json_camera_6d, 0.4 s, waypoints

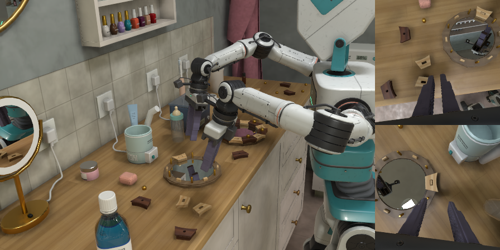R 14 37 1491, -14 95 29, -30 -32 90, 47. L 59 122 1201, -24 82 52, 48 -36 80, 14. Base. Camera 715, -5 -92 -39
{"right": {"position": [0.014, 0.037, 1.491], "rotation": [-0.943, -0.039, -0.331, -0.303, -0.319, 0.898], "gripper": 0.047}, "left": {"position": [0.059, 0.122, 1.201], "rotation": [-0.844, -0.439, 0.307, 0.480, -0.364, 0.798], "gripper": 0.014}, "base": [0.000, 0.000, 0.000]}

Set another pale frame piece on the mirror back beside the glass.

{"right": {"position": [0.123, -0.044, 1.584], "rotation": [-0.994, -0.051, 0.097, 0.108, -0.305, 0.946], "gripper": 0.047}, "left": {"position": [0.059, 0.122, 1.201], "rotation": [-0.844, -0.439, 0.307, 0.480, -0.363, 0.799], "gripper": 0.014}, "base": [0.000, 0.000, 0.000]}
